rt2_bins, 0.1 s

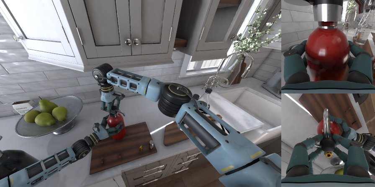R 545 34 275, 0 0 -100, -79 61 0, 21, tips 19 -19 129, 19 19 130, -19 18 130, -19 -18 130. L 546 31 163, 57 -82 0, -82 -57 0, 88, tips 19 50 131, 19 -54 132, -19 -57 132, -19 54 132. Base. Camera 139 -21 665, 77 -21 -60, -26 -97 0

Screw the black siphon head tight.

0 128 128 128 128 128 102 240 128 128 128 128 128 128 128 128 128 128 128 128 128 128 128 128 128 128 87 128 128 128 128 128 128 128 128 128 128 128 128 128 128 128
